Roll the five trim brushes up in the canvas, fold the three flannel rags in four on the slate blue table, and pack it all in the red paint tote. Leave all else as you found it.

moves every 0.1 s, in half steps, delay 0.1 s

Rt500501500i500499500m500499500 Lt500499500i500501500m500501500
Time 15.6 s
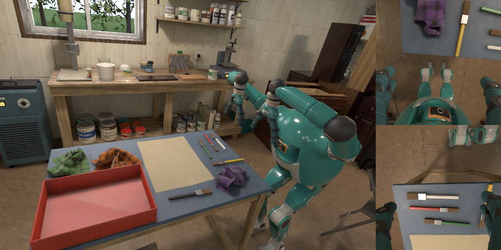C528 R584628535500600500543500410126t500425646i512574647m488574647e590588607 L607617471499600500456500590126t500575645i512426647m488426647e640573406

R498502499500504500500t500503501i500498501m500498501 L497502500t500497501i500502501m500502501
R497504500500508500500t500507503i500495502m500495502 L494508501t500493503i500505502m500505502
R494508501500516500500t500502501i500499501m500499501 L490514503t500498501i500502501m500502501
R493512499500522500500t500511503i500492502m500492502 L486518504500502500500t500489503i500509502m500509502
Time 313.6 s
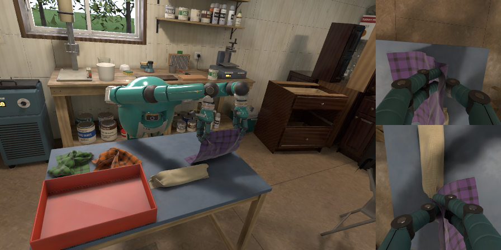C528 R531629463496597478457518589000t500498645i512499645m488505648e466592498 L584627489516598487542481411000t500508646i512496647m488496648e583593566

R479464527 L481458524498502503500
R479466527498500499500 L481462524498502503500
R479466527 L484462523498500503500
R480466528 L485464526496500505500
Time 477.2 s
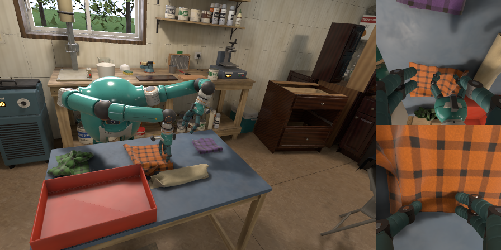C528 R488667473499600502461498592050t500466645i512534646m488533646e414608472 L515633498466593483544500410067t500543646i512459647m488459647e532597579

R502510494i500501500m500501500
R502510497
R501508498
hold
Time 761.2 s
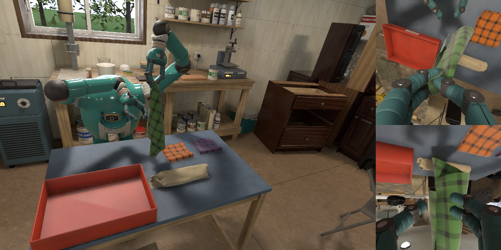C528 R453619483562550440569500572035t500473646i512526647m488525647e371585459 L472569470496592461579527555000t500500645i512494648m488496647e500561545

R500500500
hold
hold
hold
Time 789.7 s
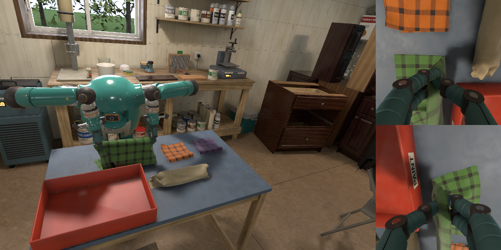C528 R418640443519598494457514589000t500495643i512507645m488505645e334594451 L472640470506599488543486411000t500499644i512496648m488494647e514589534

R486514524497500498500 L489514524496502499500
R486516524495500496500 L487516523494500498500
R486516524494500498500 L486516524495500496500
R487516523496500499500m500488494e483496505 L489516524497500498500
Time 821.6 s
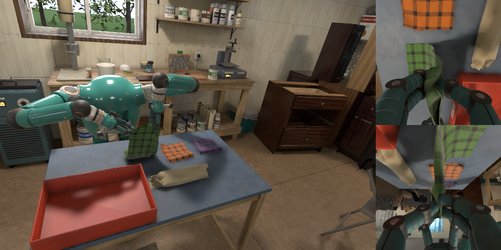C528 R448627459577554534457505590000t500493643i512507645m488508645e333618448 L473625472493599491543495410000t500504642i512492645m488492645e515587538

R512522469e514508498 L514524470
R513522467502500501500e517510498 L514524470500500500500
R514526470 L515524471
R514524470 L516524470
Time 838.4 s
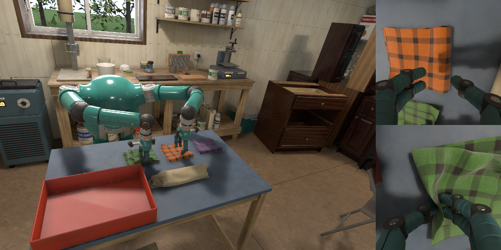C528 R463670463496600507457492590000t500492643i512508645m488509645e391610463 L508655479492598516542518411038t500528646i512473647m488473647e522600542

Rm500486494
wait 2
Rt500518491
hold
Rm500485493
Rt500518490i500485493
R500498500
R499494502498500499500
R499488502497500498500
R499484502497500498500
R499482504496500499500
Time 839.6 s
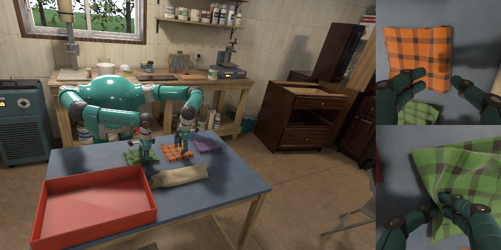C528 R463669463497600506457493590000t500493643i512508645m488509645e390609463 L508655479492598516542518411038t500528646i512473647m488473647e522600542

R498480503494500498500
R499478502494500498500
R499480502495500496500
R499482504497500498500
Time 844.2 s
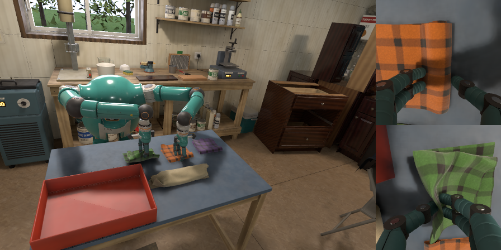C528 R463661464500600500456500590000t500493643i512508645m488509645e388604462 L508669480499600504543505410036t500527645i512474646m488474646e525604549

L498500503502500501500t500499501i500501501m500500501
L499500504t500493498i500506499m500505499
L499500504t500485495i500512497m500512497
L499500504t500485495i500512497m500512497
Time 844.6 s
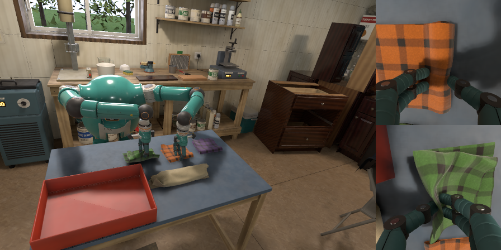C528 R463661464500600500456500590000t500493643i512508645m488509645e388604462 L507669481498600505543505410023t500520644i512480646m488479646e526604549

L498500503502500501500i500509498m500509498
L498502503t500496499i500505499m500505499
L498502503t500500501i500501500m500502500
L499502504502500501500t500500501
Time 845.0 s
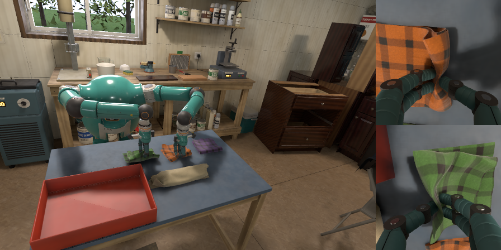C528 R463661464500600500456500590000t500493643i512508645m488509645e388604462 L507668482498600506543506410004t500510641i512489644m488488644e526604550

L499502504i500501501m500501501
L498502503502500501500t500499501i500500501
Lt500500501m500500501
Lt500501501i500499501
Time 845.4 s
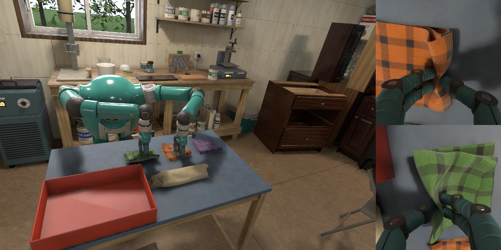C528 R463661464500600500456500590000t500493643i512508645m488509645e388604462 L507668482497600507543508410006t500511643i512489645m488488645e526604550

Lt500498500i500501500m500501500
Lt500491496i500506498m500507498
Lt500483492i500513495m500513495
Lt500482491i500514494m500514494
Lm500514494
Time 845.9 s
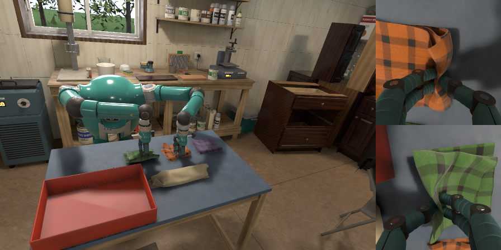C528 R463661464500600500456500590000t500493643i512508645m488509645e388604462 L507668482497600507543508410001t500508643i512491645m488490645e526604550

Lt500484492i500513495
hold
hold
Lt500483491i500513494
hold
hold
Lm500514494
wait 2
R500496500 L499496502498500499500
R499492502 L500490503497500498500
R500488503498500499500 L499482504494500498500
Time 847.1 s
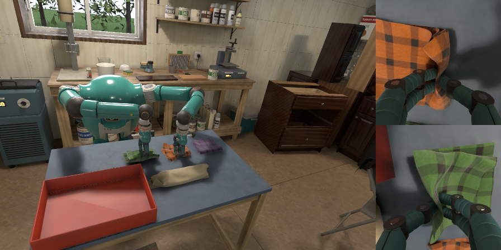C528 R462661464500600500456500590000t500493643i512508645m488509645e388603462 L507667483498600506543506410000t500507643i512492645m488491645e526604550

R499484504 L496474505494500498500i500514494
R498482503 L496470505494500498500
R498482503498500499500 L496470505492500497500
R499482504 L498470506
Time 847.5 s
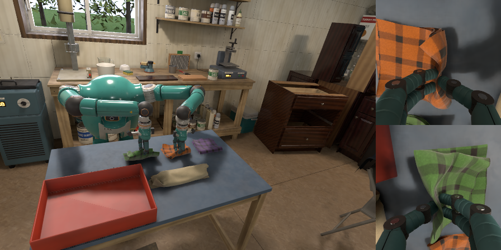C528 R462658465500600499457501590000t500493643i512508645m488509645e388602462 L506662484499600502543502410000t500507643i512492645m488491645e526602553

R498482506498500499500 L499470507497500498500
R496482505498500499500 L497472508497500498500
R496480505496500499500 L495472506496500499500
R498480506e496480505 L497472508496500499500e500484516
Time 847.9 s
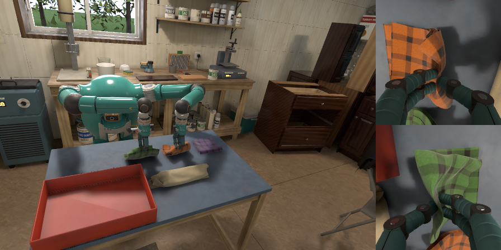C528 R462654466502600497457503590000t500493643i512508645m488509645e387600462 L505656485501600499543498410000t500507643i512492645m488491645e527600556

R498480506498500499500 L497472510497500498500
R498480506498500499500 L495472509497500498500
R498478506497500498500 L495472509497500498500
R498478506 L497470508496500499500
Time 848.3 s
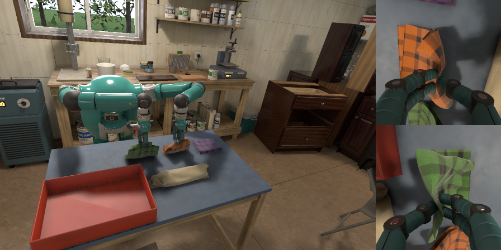C528 R461649467502600495457505590000t500493643i512508645m488509645e386596462 L504650487503600496543495410000t500507643i512492645m488491645e527597559

R497478508497500500500 L497472508
R497478508497500500500 L495472509498500499500
R497476508497500498500 L495472509497500498500
R496474505497500498500 L497472508
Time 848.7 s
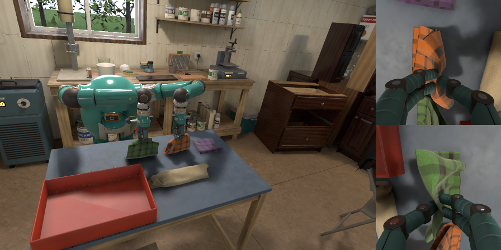C528 R461644468503600493457508590000t500493643i512508645m488509645e385593463 L503644489504600493543492410000t500507643i512492645m488491645e527595561

R496474505 L497472508498500499500
R498476506497500500500 L497472508497500498500
R497476508496500499500 L497472508496500499500
R497474508 L497470508
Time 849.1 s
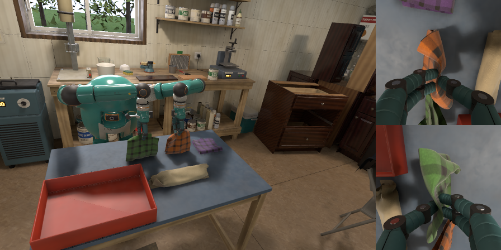C528 R460639469504599491457510590000t500493643i512508645m488509645e384590464 L503638490505599491543490410000t500507643i512492645m488491645e526594563

R497472508498500499500 L497470508498500499500
R497472508497500498500e495478506 L498472506497500498500
R497472508e494476508 L497474508
R498478506 L497478508498500499500
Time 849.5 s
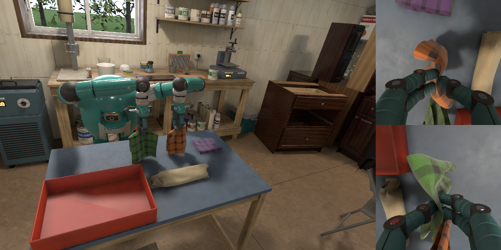C528 R459633471506599488457513589000t500493643i512508645m488509645e384587465 L502632492506599489543487411000t500507643i512492645m488491645e526592564

R498484503498500499500 L498484503
L500492500
hold
R500500500
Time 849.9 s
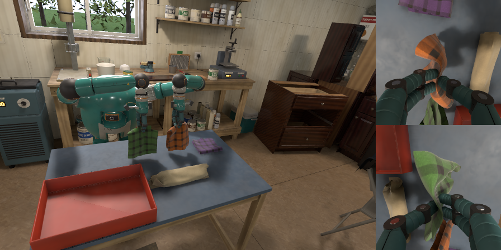C528 R459630472507599488457514589000t500493643i512508645m488509645e383584466 L502629493506599488543487411000t500507643i512492645m488491645e526591565

L500500500
hold
hold
hold
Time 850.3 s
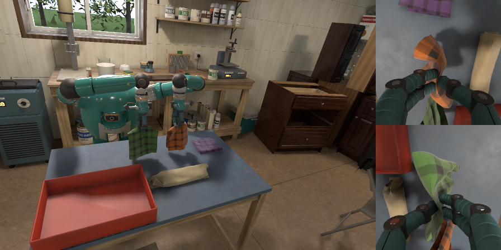C528 R459630472507599488457514589000t500493643i512508645m488509645e383584466 L502629493506599488543487411000t500507643i512492645m488491645e526591565

hold
hold
hold
hold
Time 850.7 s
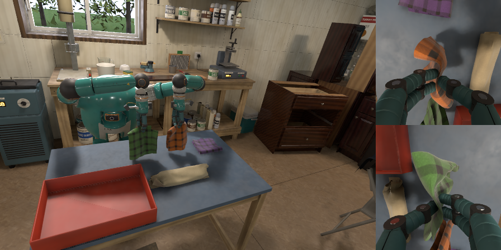C528 R459630472506599488457514589000t500493643i512508645m488509645e383584466 L502629493506599488543487411000t500507643i512492645m488491645e526591565

hold
hold
hold
hold
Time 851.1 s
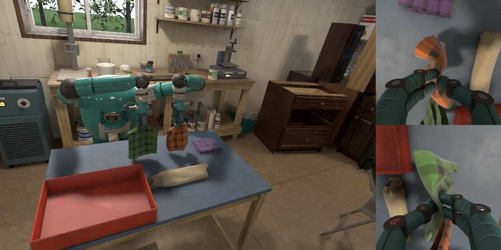C528 R459630472506599488457514589000t500493643i512508645m488509645e383584466 L502629493506599488543487411000t500507643i512492645m488491645e526591565

hold
hold
hold
hold
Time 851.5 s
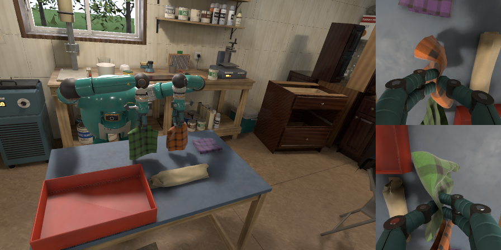C528 R459630472506599488457514589000t500493643i512508645m488509645e383584466 L502629493506599488543487411000t500507643i512492645m488491645e526591565

hold
hold
hold
B501499500
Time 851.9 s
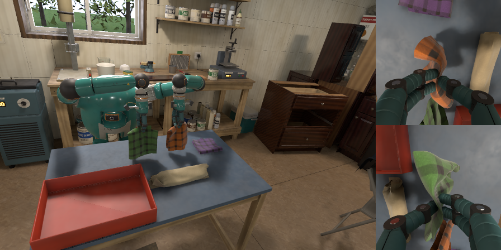C528 R459630472506599488457514589000t500493643i512508645m488509645e383584466 L502629493506599488543487411000t500507643i512492645m488491645e526591565

B502494500
B505487500
L497498498498500499500 B508480500
B511474500
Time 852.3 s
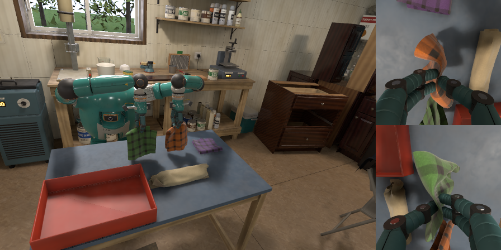C528 R455630468506599488457514589000t500493643i512508645m488509645e379584462 L498629489506599488543486411000t500507643i512492645m488491645e522591561

L498500499500500500500 B512470500
B513468500
B513467500
B512468500
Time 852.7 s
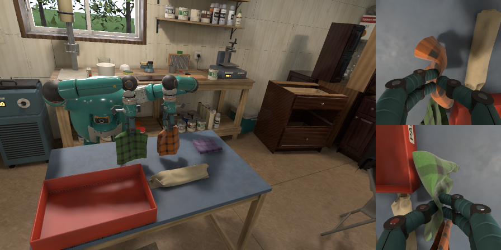C528 R446630459506599488457514589000t500493643i512508645m488509645e372584454 L489629480506599488543486411000t500507643i512492645m488491645e515591554

B511472500
B509477500
B507483500
B504490500
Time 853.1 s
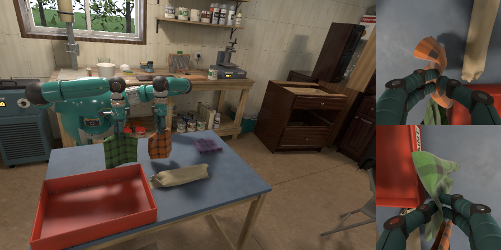C528 R437630450507599488457514589000t500493643i512508645m488509645e362584444 L480629471506599488543486411000t500507643i512492645m488491645e505591544

L502500501
hold
hold
hold
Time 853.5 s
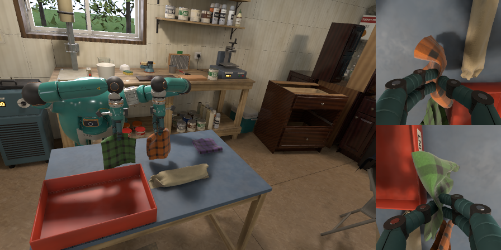C528 R437630449506599488457514589000t500493643i512508645m488509645e360584442 L479629470506599488543486411000t500507643i512492645m488491645e503591542

hold
R500500500
hold
hold
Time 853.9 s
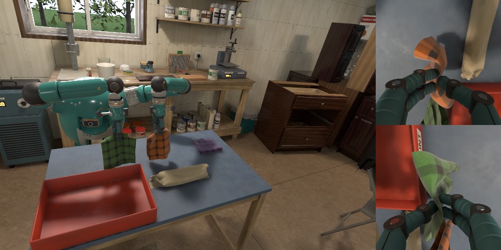C528 R436630449506599488457514589000t500493643i512508645m488509645e360584443 L479629470506599488543486411000t500507643i512492645m488491645e503591542

hold
hold
hold
hold
